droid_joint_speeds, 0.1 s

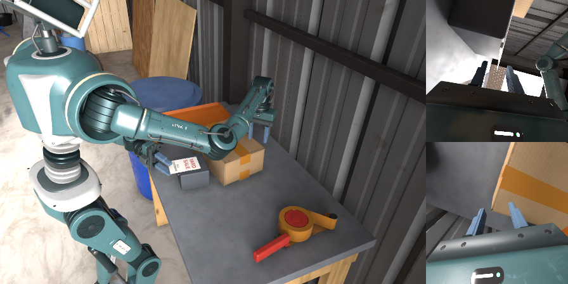R joints 59 34 -45 68 56 -102 0, 569 -304 952, 1 0 -100, -34 94 0, 50. L joints 11 25 -65 100 108 -18 -1, 282 -119 855, 15 -98 -15, 1 -15 99, 40. Torso joints 454. Base. Camera -225 -925 1609, 56 61 -56, 74 -68 -1

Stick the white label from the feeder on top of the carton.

[0.00, 0.00, 0.00, 0.00, 0.00, 0.00, 0.00, 0.55, -0.01, 0.00, 0.01, 0.00, 0.00, -0.01, -0.01, 1.00, 0.000, 0.000, 0.000, 0.00]
